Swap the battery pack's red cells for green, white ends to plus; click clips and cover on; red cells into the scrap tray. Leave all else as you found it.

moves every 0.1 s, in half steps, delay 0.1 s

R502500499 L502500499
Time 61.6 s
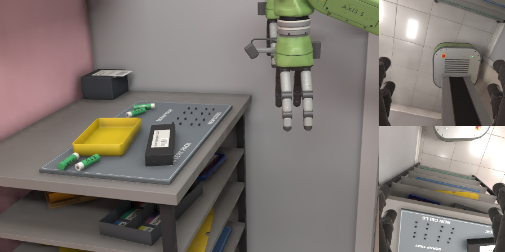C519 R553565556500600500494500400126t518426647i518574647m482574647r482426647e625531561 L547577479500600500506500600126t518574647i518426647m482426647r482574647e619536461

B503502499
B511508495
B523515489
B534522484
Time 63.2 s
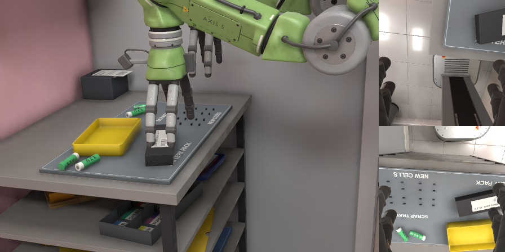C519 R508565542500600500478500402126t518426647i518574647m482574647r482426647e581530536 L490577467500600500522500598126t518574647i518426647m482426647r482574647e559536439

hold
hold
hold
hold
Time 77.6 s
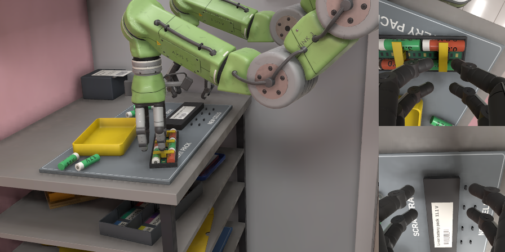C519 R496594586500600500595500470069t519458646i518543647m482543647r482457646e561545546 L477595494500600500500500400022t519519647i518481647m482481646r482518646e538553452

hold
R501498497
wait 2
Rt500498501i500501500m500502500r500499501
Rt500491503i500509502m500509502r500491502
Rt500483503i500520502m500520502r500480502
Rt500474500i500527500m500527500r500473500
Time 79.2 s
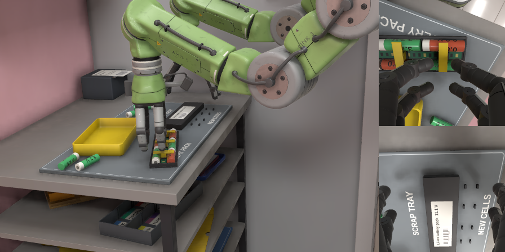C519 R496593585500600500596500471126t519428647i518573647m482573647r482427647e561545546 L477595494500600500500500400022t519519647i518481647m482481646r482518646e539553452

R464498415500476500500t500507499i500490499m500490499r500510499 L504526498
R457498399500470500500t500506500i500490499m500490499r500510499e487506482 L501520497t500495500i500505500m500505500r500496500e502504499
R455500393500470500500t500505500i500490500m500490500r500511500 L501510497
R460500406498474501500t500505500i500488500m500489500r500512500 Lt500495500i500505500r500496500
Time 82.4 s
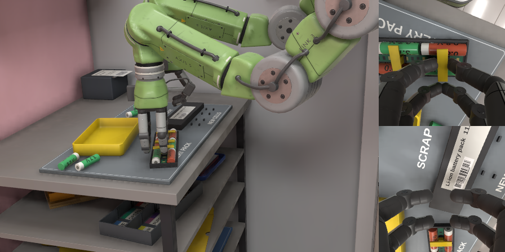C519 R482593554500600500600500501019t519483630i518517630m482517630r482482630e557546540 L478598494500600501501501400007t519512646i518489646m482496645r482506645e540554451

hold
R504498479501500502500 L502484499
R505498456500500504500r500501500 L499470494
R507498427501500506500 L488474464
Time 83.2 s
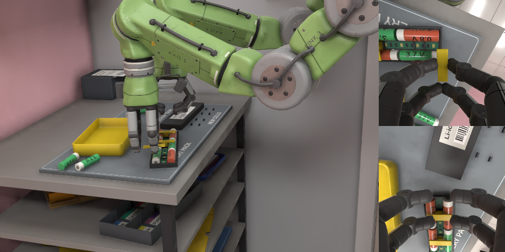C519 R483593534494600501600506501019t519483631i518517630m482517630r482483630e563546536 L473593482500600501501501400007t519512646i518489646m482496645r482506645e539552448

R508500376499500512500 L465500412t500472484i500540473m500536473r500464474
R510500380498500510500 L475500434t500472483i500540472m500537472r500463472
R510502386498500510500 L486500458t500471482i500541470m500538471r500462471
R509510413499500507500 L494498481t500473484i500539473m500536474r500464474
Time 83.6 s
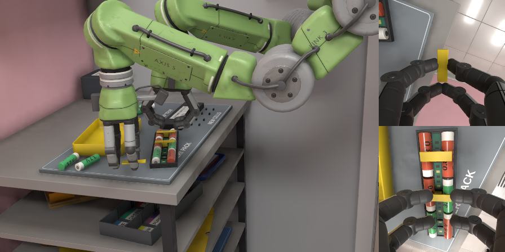C519 R485593505486599500599514501019t519483631i518517630m482517630r482483630e564547531 L465594462500600501501501400006t518512646i518489646m482496645r482505645e537551445

R505520443498498505500 L499498494t500479489i500532481m500528482r500471482
R503526472 Lt500481491i500529484m500525485r500475485
R501526488498500501500
R501516497
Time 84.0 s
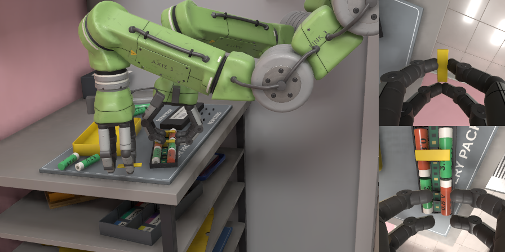C519 R486597494483598500598517502019t519483631i518517630m482517630r482483630e564548530 L464593461500600501501501400007t518512646i518489646m482496645r482505645e537551444

hold
hold
hold
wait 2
R503500503
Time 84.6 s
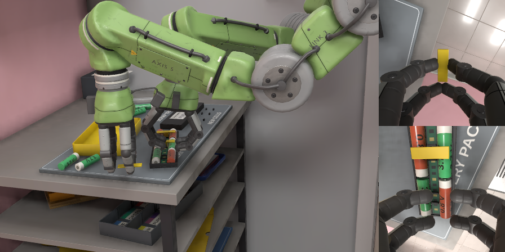C519 R486599494483598500598517502019t519483631i518517630m482517630r482483630e564549530 L464593461500600500501500400007t518512646i518489646m482496645r482505645e537551444

hold
hold
hold
R503508501
R503518501
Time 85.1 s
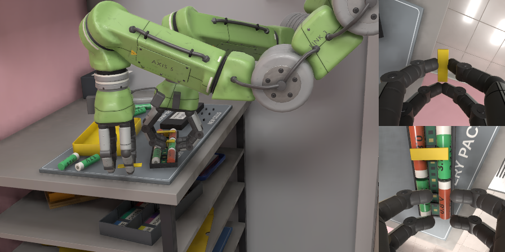C519 R486599494483598500598517502019t519483631i518517630m482517630r482483630e564549530 L464593461500600500501500400007t518512646i518489646m482496645r482505645e537551444

R502524499
R502524499
R502522499
R502520499t500503500i500498500m500498500r500502500
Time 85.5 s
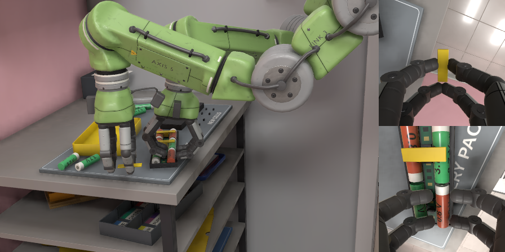C519 R486604494483599500598517502018t519483631i518517630m482517630r482483630e564550530 L464593461500600500501500400007t518512646i518489646m482496645r482505645e537551444

R502516499t500505500i500497501m500496501r500504500
R502514499i500497502m500497502
Rt500499500r500500501
Ri500497502m500497502r500499500
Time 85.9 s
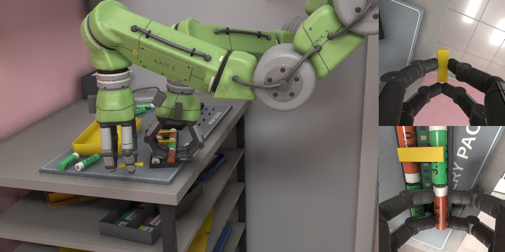C519 R486605494482598500598518502013t519486631i518515628m482514628r482485631e564550530 L465593461500600500501500400007t518512646i518489646m482496645r482505645e537551444

hold
Rt500503498i500498500m500498500r500505497
Rt500504498i500498500m500498500r500507497
hold
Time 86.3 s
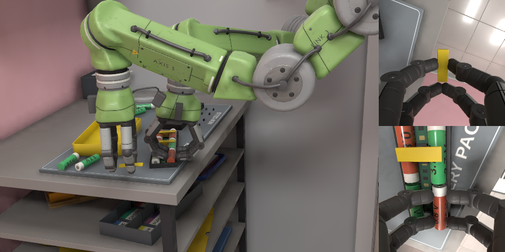C519 R486605494482598500598518502012t519485630i518513628m482513628r482484630e565550530 L465593461500600500501500400007t518512646i518489646m482496645r482505645e537551444

Rt500503499m500497500
Rt500503499i500496500m500496500r500506498
R500510500501500497500i500495500m500495500
R500510500499500494500t500504498i500494499m500494499r500507497
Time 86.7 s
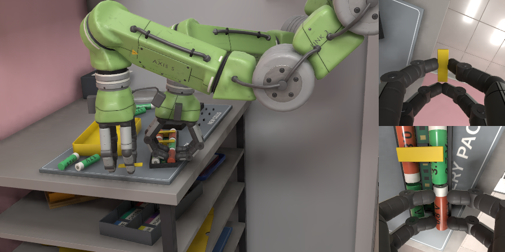C519 R486605494483598500598517502012t519486630i518513627m482513628r482486630e564550530 L465593461500600500501500400007t518512646i518489646m482496645r482505645e537551444

R500510500500500491500r500508497
R501508502500500491500t500505498i500493498m500493498r500509496
R503508501500500491500i500492497m500492497
R503508501500500491500t500506497i500491496m500490496r500510495 Lt500481491i499529483m500526484
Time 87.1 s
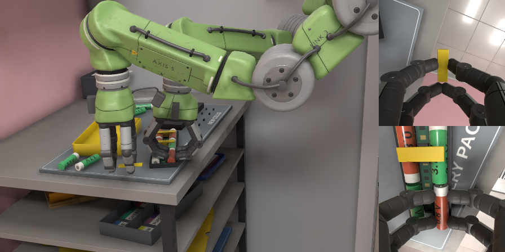C519 R486605494487599499599513501011t519486630i518514629m482514629r482486630e562549529 L464593461500600500501500400007t518512646i518489646m482496645r482505645e537551444

R503508501502500490500i500490495m500489495r500511495
R504508500502500490500t500506496i500489493m500488493r500511494
R504508500501500488500t500507496i500487493m500487492r500512494
R504508500501500488500
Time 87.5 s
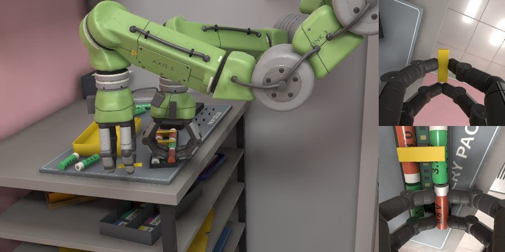C519 R486605494492600500600508501011t519487630i518514630m482514630r482487630e560548528 L464593461500600500501500400007t518513646i518490646m482496645r482505645e537551444

R505508502501500488500i500486491m500486491r500513493
R505508502501500488500t500506497i500489493m500489493r500510495
Rt500502499i500496498m500496498r500504498
R504510500501500497500t500499500i500501500m500501500r500499500
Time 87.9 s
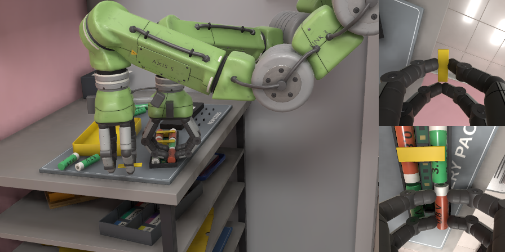C519 R486604494497600500600503501011t519487630i518514630m482514630r482487630e557547527 L464593461500600500501500400007t518513646i518490646m482496645r482505645e537551444

R504514500501500513500t500498500r500498500
R503516501501500528500t500502500i500496499m500496499r500503499
R503512501499498522500t500509496i500486493m500485493r500513494
R501510502500498509500t500512494i500483491m500483491r500517491
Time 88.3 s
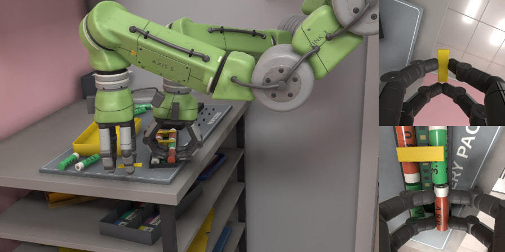C519 R486605494484599500599516501012t519486630i518514629m482514629r482486629e563549529 L464593461500600500501500400007t518513646i518490646m482496645r482505645e537551444

R499508503501500497500t500513493m500483491r500518489
R501508502501500493500t500513492i500482491r500519488
R501508502500500491500i500482490m500482490r500520488
R501506502500500491500t500514491i500481489m500481489
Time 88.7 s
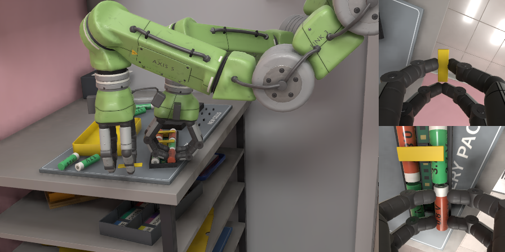C519 R486605494485599500599515502011t519487630i518514629m482514629r482486630e564550530 L464593461500600500501500400007t518513646i518490646m482496645r482505645e537551444

R503506501501500493500i500480489m500480489r500521487
R503504501501500493500t500515490i500479487m500479487r500521486
R503504503500500491500i500478486m500478486r500522485 Li499529483
R505504502500500491500i500477485m500477485
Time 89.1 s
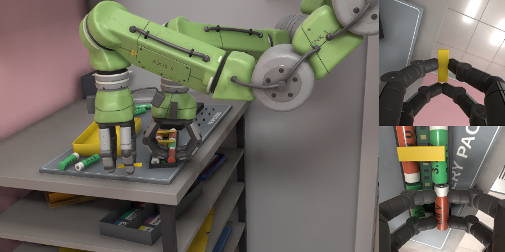C519 R486605494491600500600509502011t519487630i518514630m482514630r482487630e560548528 L464593461500600500501500400007t518513646i518490646m482496645r482505645e537551444

R505504502500500491500
R505504502500500491500i500478486m500478486r500521486 Li499529483
R505504502501500488500i500479486m500479486 Li499529483
R505502502t500514491i500479487m500480487r500520488 Li499529483
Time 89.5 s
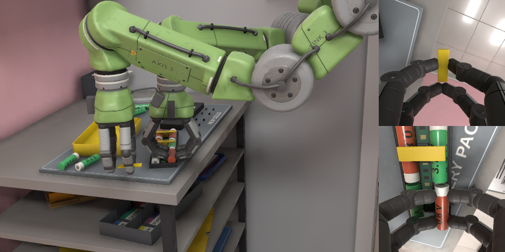C519 R486604494496600499600504502011t519487630i518514630m482514630r482487630e558547527 L464593461500600500501500400007t518513646i518490646m482496645r482505645e537551444

R503494501501500493500t500513491i500480487r500519488 Li499529483
R499482503 Li499529483
R496468502t499512493i500482489m500482489r500517490 Li499529483
R494460501 Li499529483
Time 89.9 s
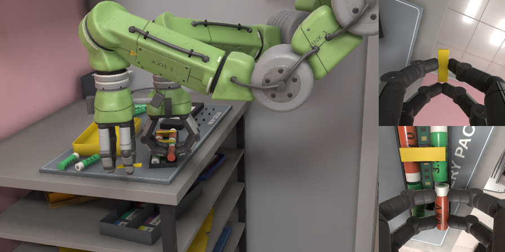C519 R486602494499600500600501502011t519487630i518514630m482514630r482487630e557546527 L464593461500600500501500400007t518513646i518490646m482496645r482505645e537551444

R482470499t500512492 Li498529483
R473486499501500497500 Li498529483
R480496500 Li498529483
Rm500483489 Li498529483
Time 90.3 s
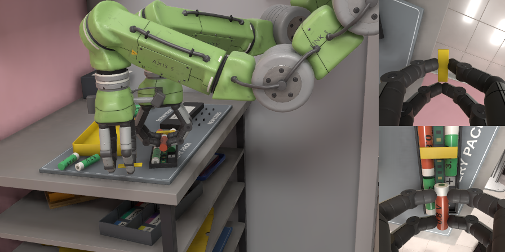C519 R482597494500600500600500502011t519487631i518514630m482514630r482487630e552543525 L464593461500600500501500400007t518513646i518490646m482496645r482505645e537551444

Ri500483489 Li498529483
Li498529483
Li498529483
Li498529483
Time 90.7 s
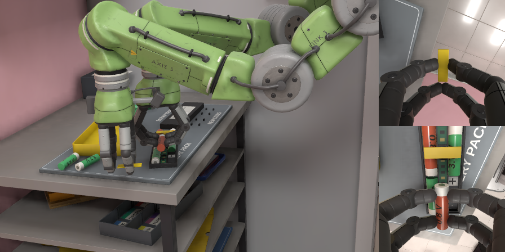C519 R482597494500600500600500502011t519487630i518514631m482514630r482487630e551543525 L464593461500600500501500400007t518513646i518490646m482496645r482505645e537551444

R499496503500504500500 Li498529483
R493490510500510500500 Li498529483
R484490523503522501500 Li498529483
R473494538507538501500 Li498529483
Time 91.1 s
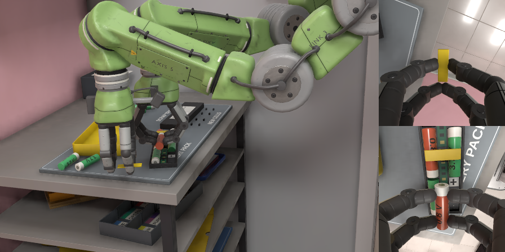C519 R480596496500600501600500494011t519487630i518514631m482514630r482487630e550542525 L464593461500600500501500400007t518513646i518490646m482496645r482505645e537551444

R465496549509552500500 Li498529483
R457498556510560502500 Li498529483
R455498557511562504500 Li498529483
R455498557511562506500e462492504 Li498529483
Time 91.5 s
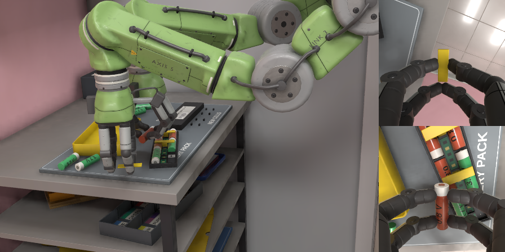C519 R471596507501600508589503454011t519487630i518514631m482514630r482487630e544539526 L464593461500600500501500400007t518513646i518490646m482496645r482505645e537551444

R455498557511562506500e460492504 Li498529483e498492501
R454498560511562506500 Li498529483
R456498559512562508500 Li498529483
R456500559511562510500 Li498529483
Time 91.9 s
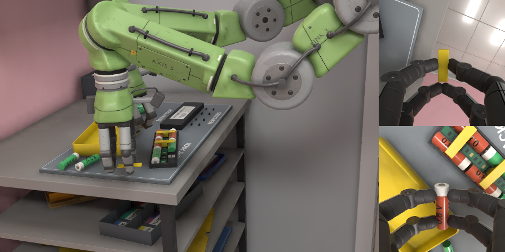C519 R462596518502599514564509424011t519487630i518514631m482514630r482487630e537537527 L464593461500600500501500400007t518513646i518490646m482496645r482505645e537550444

R456498559512562512500 Li498529483
R456498559512562512500 Li498529483
R457502556512560512500 Li498529483
R459506555513558514500 Li498529483
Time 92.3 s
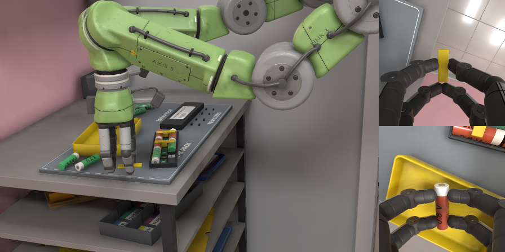C519 R451596532503597522518521404011t519487630i518514631m482514630r482487630e526532529 L464593461500600500501500400007t518513646i518490646m482496645r482505645e538550444

R466512546510548513500 Li498529482
R479518531507536510500 Li498529482
R489520516505522506500 Li498529483
R495520509 Li498529483
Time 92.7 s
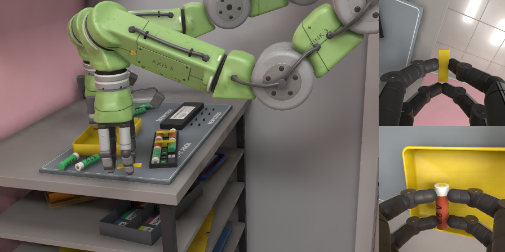C519 R446599539504596527490527404011t519487630i518514631m482514630r482487630e520530531 L464594461500600500501500400007t518513647i518490645m482496645r482505645e538550444

R498520505 Lt501480490i498528483
R502520504t499511492m501483490r501516491 Li498528483
R501514502t499506496i500491495m500491495r500509496 Li498528483
Rt501500500i500499500m500499500r500501500 Li498528483
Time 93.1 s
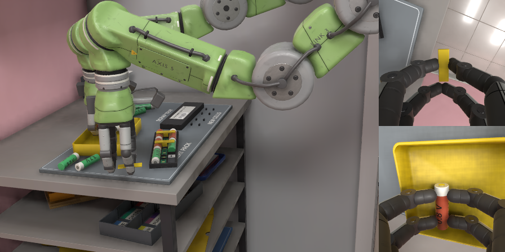C519 R445604540504596527488527405011t518487630i518514631m482514630r482487630e518531531 L464593461500600500501500400007t519513647i518490645m482496645r482505645e538550444

Rt500499500i500501500m500501500r500499500 Li498528483
Rt500498500i500502500m500502500r500498500 Li498528483
Rt500497500i500503500m500503500r500497500 Lt499480490i498528484
Li498528484
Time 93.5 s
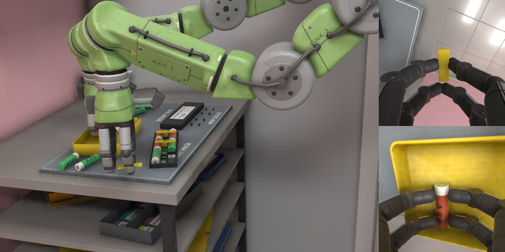C519 R445604540504596527488527405013t519486631i518515631m482515631r482486630e518531531 L464593461500600500501500400007t519513647i518490645m482496645r482505645e538550444

Rt500498500 Li498528484
Rr500499500 Li498528484
Li498528484
Li498528484
Li498528484
Li498528484
Li498528484
R503490501 Li498528484
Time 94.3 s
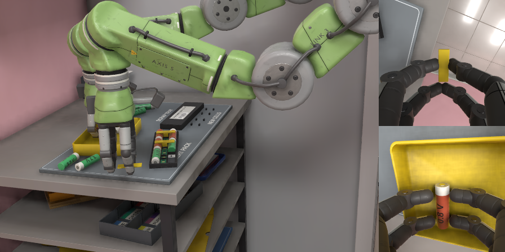C519 R445604540504596527488527405018t519483631i518517631m482517631r482483631e518531531 L464593461500600500501500400007t518513647i518490645m482496645r482505645e538550444

R503474501 Li498528484
R508464512496498502500t500496500i500504500m500504500r500496500 Li498528484
R515464535491496500500 Li498528484
R527474565484494498500 Li498528484
